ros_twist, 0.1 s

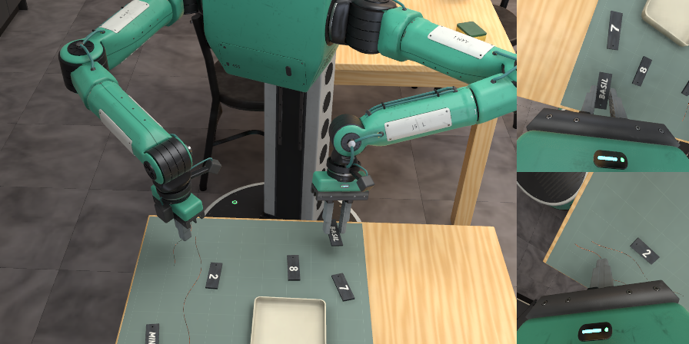R 636 51 54, -11 4 -99, 38 93 -1, 0. L 484 328 52, 28 3 -96, 57 -81 14, 24. Camera 1530 641 1071, -71 -33 -63, -42 91 0

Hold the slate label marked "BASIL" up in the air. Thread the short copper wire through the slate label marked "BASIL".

right_twist: {linear: {x: -0.006, y: 0.044, z: 0.026}, angular: {x: 0.02, y: 0.22, z: -0.63}}
right_gripper: {position: 0.000}
left_twist: {linear: {x: 0.035, y: -0.020, z: 0.022}, angular: {x: -0.34, y: 0.13, z: 0.56}}
left_gripper: {position: 0.000}
